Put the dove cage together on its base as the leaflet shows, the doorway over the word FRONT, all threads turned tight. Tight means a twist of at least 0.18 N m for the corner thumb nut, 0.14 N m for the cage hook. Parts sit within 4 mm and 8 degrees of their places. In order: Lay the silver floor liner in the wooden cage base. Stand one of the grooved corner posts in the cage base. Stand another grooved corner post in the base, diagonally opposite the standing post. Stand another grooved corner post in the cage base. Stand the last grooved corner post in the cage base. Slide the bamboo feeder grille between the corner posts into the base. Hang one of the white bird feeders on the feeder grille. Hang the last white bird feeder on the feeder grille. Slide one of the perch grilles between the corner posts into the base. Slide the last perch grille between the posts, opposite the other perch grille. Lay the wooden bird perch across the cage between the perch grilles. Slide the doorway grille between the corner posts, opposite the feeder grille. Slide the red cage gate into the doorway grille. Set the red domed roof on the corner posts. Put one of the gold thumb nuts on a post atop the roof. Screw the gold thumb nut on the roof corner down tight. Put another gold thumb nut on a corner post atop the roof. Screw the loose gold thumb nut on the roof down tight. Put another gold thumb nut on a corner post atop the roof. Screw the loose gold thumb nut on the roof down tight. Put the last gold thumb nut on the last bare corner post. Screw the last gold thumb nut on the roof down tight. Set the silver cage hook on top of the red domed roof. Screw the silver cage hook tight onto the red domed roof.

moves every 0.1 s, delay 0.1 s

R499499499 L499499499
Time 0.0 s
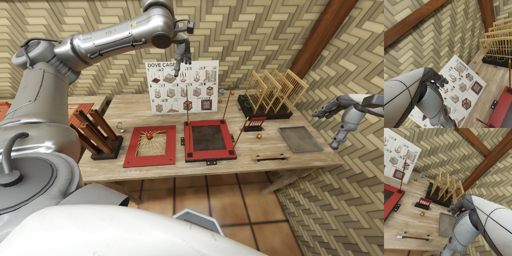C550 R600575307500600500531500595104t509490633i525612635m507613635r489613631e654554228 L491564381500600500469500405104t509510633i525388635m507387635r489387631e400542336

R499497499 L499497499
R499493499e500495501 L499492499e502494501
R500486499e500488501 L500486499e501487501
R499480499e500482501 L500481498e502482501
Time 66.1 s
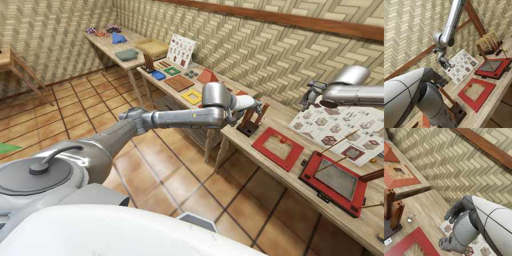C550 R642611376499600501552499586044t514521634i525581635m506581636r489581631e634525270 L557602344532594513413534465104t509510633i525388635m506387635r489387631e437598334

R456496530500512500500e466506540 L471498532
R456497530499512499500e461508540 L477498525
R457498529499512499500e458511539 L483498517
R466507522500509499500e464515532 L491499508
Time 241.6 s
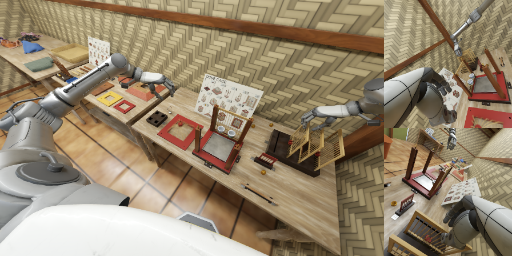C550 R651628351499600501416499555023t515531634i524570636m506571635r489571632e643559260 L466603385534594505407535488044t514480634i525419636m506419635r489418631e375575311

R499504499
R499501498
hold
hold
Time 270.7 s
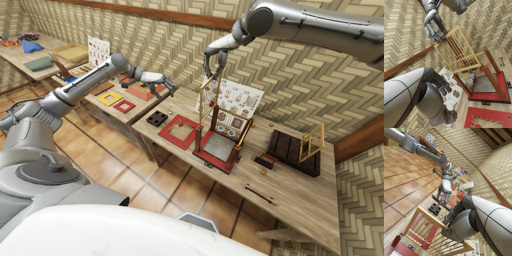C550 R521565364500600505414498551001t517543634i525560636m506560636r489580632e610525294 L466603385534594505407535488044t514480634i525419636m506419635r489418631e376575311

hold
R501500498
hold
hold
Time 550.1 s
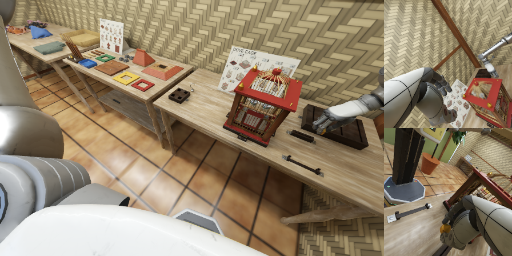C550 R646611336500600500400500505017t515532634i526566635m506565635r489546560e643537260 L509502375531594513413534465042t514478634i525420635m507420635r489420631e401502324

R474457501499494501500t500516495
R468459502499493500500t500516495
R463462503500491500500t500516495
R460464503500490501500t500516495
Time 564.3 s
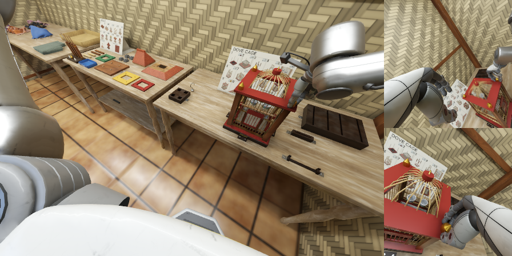C550 R595578341501600500577500564020t516532634i527568636m507568636r489547560e626492258 L509502375531594513413534465042t514478634i525420635m507420635r489420631e401502324

R500495499500473500500t499495499i499505499m501505499r500499501
R500495498500461500500t499494499i499507499m500506499r500498505e522511471
R501496498500453501500t499496500i500505499m500504500r500497507e522512468
R502498498500451501500t500500501i500502500r500497507e518512472
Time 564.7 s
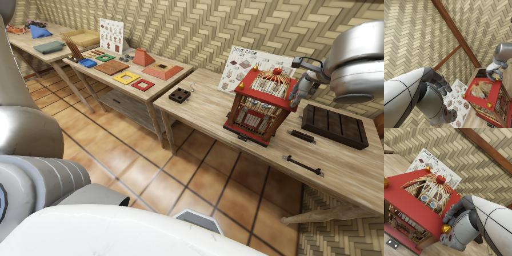C550 R595576341501600500546500589028t515528634i526572636m507573635r489546562e633496249 L509502375532594513413534465042t514478634i525420635m507420635r489420631e402502324

R502499498500454501500m500499500r500499506
R501499499501458501500t500501500m500499500
R501499500501462501500
R501499500500466501500r500500501
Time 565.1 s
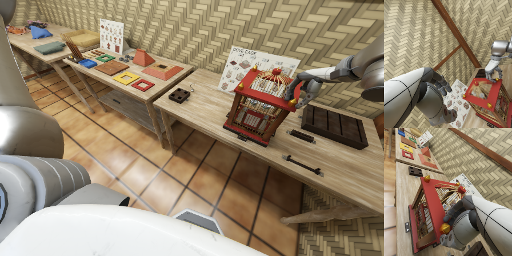C550 R595576341501600500478501598030t515528634i526574636m507574635r489543570e638499240 L509502375531594513413534465042t514478634i525420635m507420635r489420631e401502324

R500498500500467501500
R499499499500464500500
R499499499499458500500
R499499499499454501500e500527534
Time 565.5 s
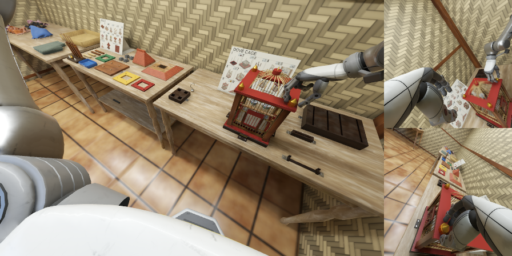C550 R596576341501600501432500573030t515527634i526574636m507574635r489543571e640504242 L509502375531594513413534465042t514478634i525420635m507420635r489420631e402502324

R499500499499451501500
R498501499499450501500e488522546
R498502499498454501500
R498503499498461500500
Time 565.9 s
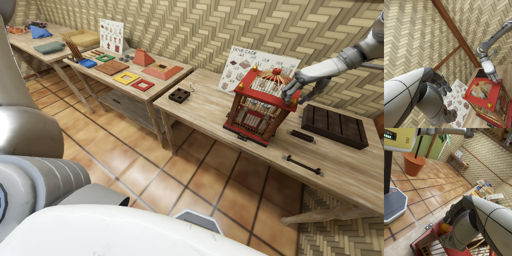C550 R596576341500600502401500510030t515527634i526574636m507574635r489543571e639514257 L509502375531594513413534465042t514478634i525420635m507420635r489420631e401502324

R498504499498473500500
hold
R500499498499497499500
hold
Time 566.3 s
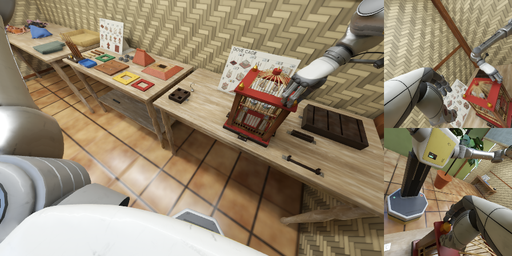C550 R595578341499600501404499470030t515527634i526574636m507574635r489543571e635519267 L509502375531594513413534465042t514478634i525420635m507420635r489420631e401502323

hold
R499500499500501500500t500503500i500496500m500497500
R499500499500502500500t501507500i500494500m500493500
R500499499500504500500t501509500i500494500m500495500
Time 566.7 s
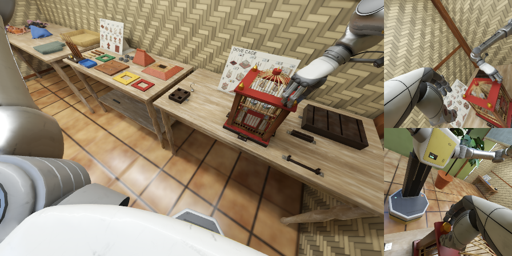C550 R595578341500600500405500470029t515528634i526573636m507573635r489543571e635519268 L509502375531594513413534465042t514478634i525420635m507420635r489420631e401502324

R500499498500506500500t501504500i500494500m500495500
R500499498500512500500t500504499i499497499m500497499e503495493
R500499498500519500500t501516495i498492497m500492497r500500498
R500499498501532500500t503527490i498487495m499487494r500500497
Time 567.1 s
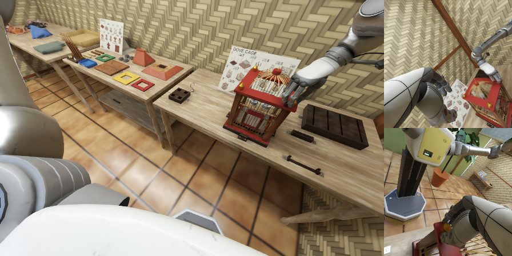C550 R595578341500600500402500481020t515532635i526568636m507568636r489543571e636518265 L509502375531594513413534465042t514478634i525420635m507420635r489420631e401502323

R500499498501544500500t503528489i498486495m499487494r500500497e512484465
R500499498501549500500t503528489i498486495m499487494r500500497
R500498498501549500500t503527489r500500497
R500499498501546500500t502527490r500500497e499474472
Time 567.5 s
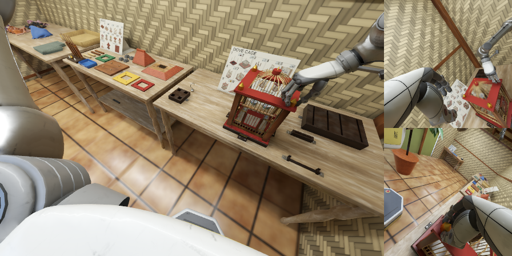C550 R595578341501600500408501538016t516534634i526567635m506567635r489543567e640511251 L509502375531594513413534465042t514478634i525420635m507420635r489420631e401502324

R499499498501543500500t502526490r500501497
R499499498501538500500t502525491m500488495r500501497
R498499498501534500500t502524491i497487496r500501497e493484492
R498499498501534500500t502524491e499497497
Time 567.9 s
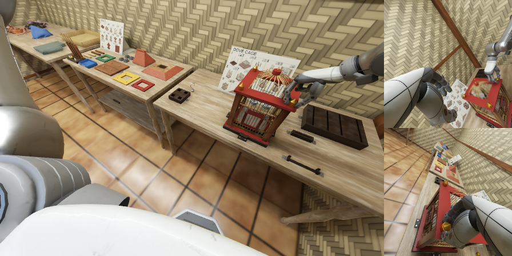C550 R596578341501600499449501586016t516534634i527567635m507567635r489544563e638500241 L509502375531594513413534465042t514478634i525420635m507420635r489420631e402502324

R498499498501536500500t502523491m499489495r500501498
R498499498501542500500t502523492
R498499499501547500500t502522492i498487496m499489496r500502499
R498499500501549499500t502522492e482490531
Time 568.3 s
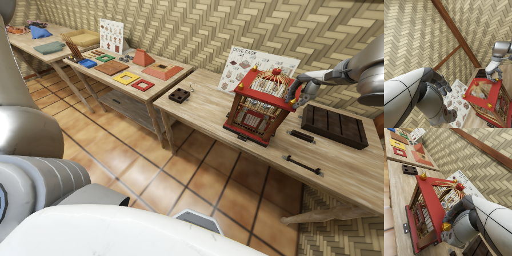C550 R595578340500600499503501600017t516534634i526568635m506567635r489545561e638499241 L509502375531594513413534465042t514478634i525420635m507420635r489420631e401502324

R498499500500549499500t502522492i498488496
R498498500500543499500t501522492
R498498500500535499500t501522493m500490496e474487532
R498498500500521499500t501521493
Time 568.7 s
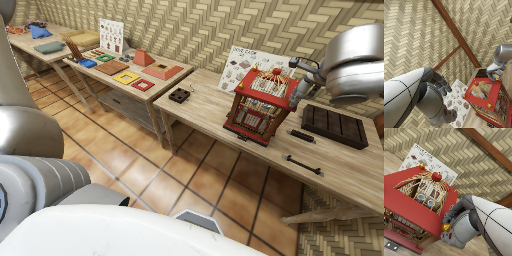C550 R595578340499600500567500574017t516534634i526567635m506566635r489547560e630494254 L509502375531594513413534465042t514478634i525420635m507420635r489420631e402502324

Rt501522493m500491496
Rt501521493i498489497
Rt501521493
Rt501517495i498491498m500492497
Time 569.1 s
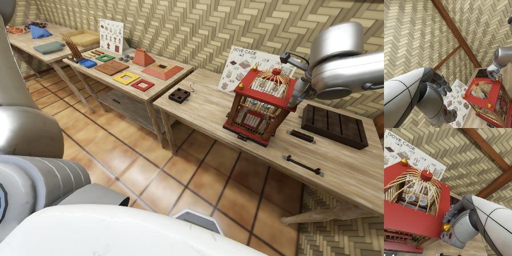C550 R595578340500600500579500561017t516534634i526567635m506566635r489547560e625492259 L509502375531594513413534465042t514478634i525420635m507420635r489420631e401502324

Rt500507498i499497499m500497499
R499499500500499500500t500499500i500500499m499500500
R499499500500497500500i500501500m500501500
R499498500500494500500i500501500
R500497499500488500500t500500499i500501500m501501500
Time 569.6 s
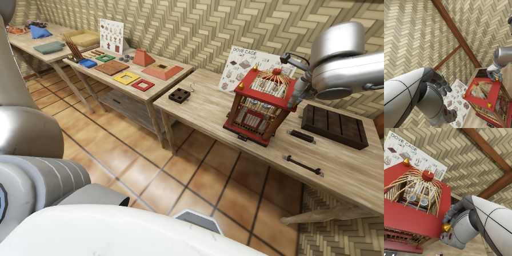C550 R595578341500600500577500563021t515531634i526568636m506568636r489547560e626492258 L509502375531594513413534465042t514478634i525420635m507420635r489420631e402502324

R500496498500482500500t500498500i500503500m500502500
R500495498500470500500t499495500i500505500m500506499r500499503e518509477
R500496498500458500500r500499505e523512469
R501497498500452501500t500498500i499502500m500503500r500499506e522514468
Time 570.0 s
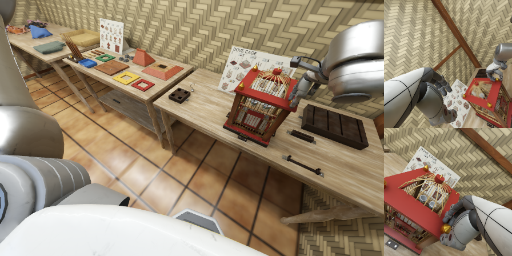C550 R595576341501600499549500587028t515528634i526572636m506573635r489546562e631495251 L509502375532594513413534465042t514478634i525420635m507420635r489420631e402502324

R502498498500451501500r500499506
R502499499501455501500m500499500r500498505
R501499500501459501500r500498504
R501499500500464501500
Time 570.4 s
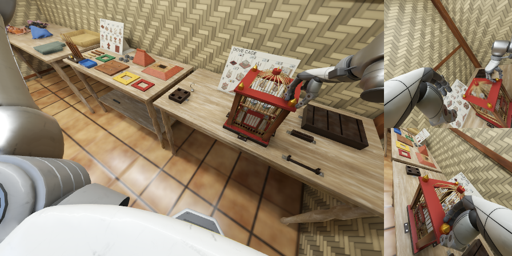C550 R595576340501600500482501598030t515527634i525573636m506574635r489544569e638499240 L509502375531594513413534465042t514478634i525420635m507420635r489420631e401502324

R500498500500467501500
R500498500500465501500
R500499499500462501500
R499500499499457501500e504526527
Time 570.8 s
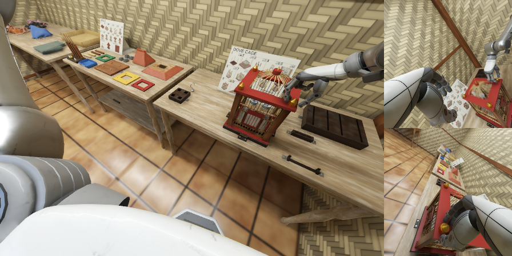C550 R596576341501600501434500575030t515527634i525573636m506574635r489543571e640502241 L509502375532594513413534465042t514478634i525420635m507420635r489420631e402502324

R499500499499453501500
R498500499499451501500e492523542
R498501499499451500500
R497502500499456500500
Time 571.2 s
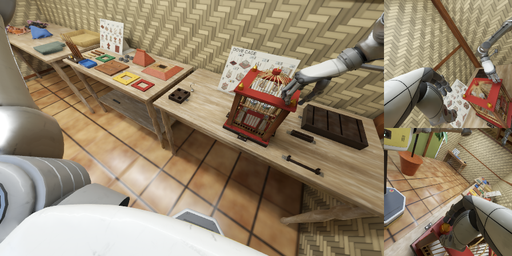C550 R596576341500600502401500515030t515527634i525573636m506574635r489543571e640513253 L509502375531594513413534465042t514478634i525420635m507420635r489420631e401502324

R498504499498464500500
R499503499498478500500e487509526
R499501498498491500500
hold
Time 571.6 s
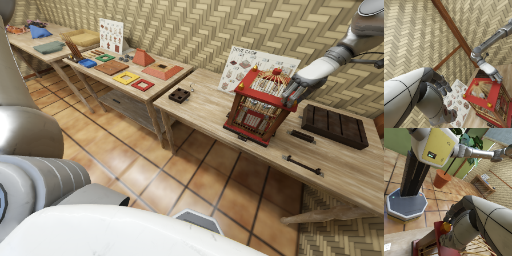C550 R595578341499600501404499471030t515527634i525573636m506574635r489543571e635519266 L509502375531594513413534465042t514478634i525420635m507420635r489420631e401502323

hold
R500499499500501499500t500501500i500498500m500499500
R500499499500502499500t501504500i500495500m500496500
R500499499500504500500t501507500i500494500m500495500
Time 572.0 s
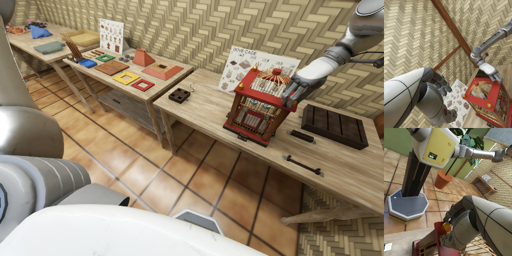C550 R595578341500600500404500471028t515528634i525572636m506573635r489543571e634519267 L509502375531594513413534465042t514478634i525420635m507420635r489420631e401502323

R500499499500506500500t501504500i500494500m500495500
R500499498500512500500t501504500i500499499m500495500
R500500498500519500500t500499500m500495500
R500500498501532500500t501511497i499492498m500496498r500500499e511490474
